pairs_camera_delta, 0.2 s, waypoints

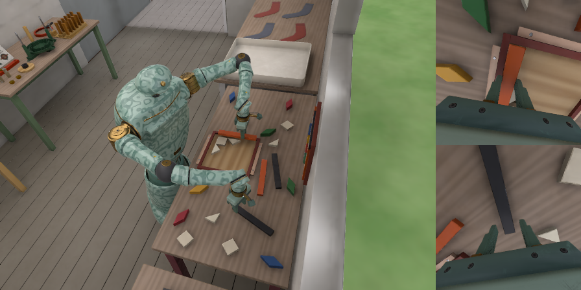R 99 277 1341, 9 67 73, -66 59 -46, 47. L 142 -59 1637, 8 67 74, -30 72 -62, 28. Base. Camera 1242, -9 -67 -74

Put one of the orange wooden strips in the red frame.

R: position x=-1 y=+0 z=+0 rotation rx=-0.1 ry=+0.0 rz=-0.1 | L: position x=+1 y=-1 z=+0 rotation rx=+0.1 ry=-0.1 rz=+0.0 grip=-9 | base forward=+0 left=+0 turn_left=+0.0
